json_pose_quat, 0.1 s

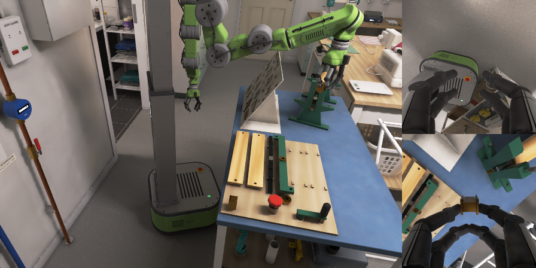R 515 -423 1126, -1 0 -100, 95 31 -1, 22, tips 19 -18 146, 18 20 146, -18 5 142, -18 -5 142. L 135 388 604, -6 -20 -98, 98 19 -10, 40, tips 18 28 147, 18 -27 147, -18 -27 147, -18 27 147. Base. Camera -221 -1307 1574, 20 80 -56, 97 -22 3
{"right": {"position": [0.515, -0.423, 1.126], "rotation": [0.004, -0.588, -0.809, 0.003], "gripper": 0.022, "thumb": [0.019, -0.018, 0.146], "index": [0.018, 0.020, 0.146], "middle": [-0.018, 0.005, 0.142], "ring": [-0.018, -0.005, 0.142]}, "left": {"position": [0.135, 0.388, 0.604], "rotation": [0.040, 0.630, 0.770, -0.096], "gripper": 0.040, "thumb": [0.018, 0.028, 0.147], "index": [0.018, -0.027, 0.147], "middle": [-0.018, -0.027, 0.147], "ring": [-0.018, 0.027, 0.147]}, "base": [0.000, 0.000, 0.000]}

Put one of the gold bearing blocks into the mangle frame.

{"right": {"position": [0.547, -0.382, 1.141], "rotation": [0.002, -0.500, -0.866, 0.000], "gripper": 0.007, "thumb": [0.019, 0.003, 0.136], "index": [0.018, -0.014, 0.130], "middle": [-0.018, -0.014, 0.131], "ring": [-0.018, 0.014, 0.131]}, "left": {"thumb": [0.018, 0.029, 0.147], "index": [0.018, -0.028, 0.147], "middle": [-0.018, -0.028, 0.147], "ring": [-0.018, 0.028, 0.147]}}
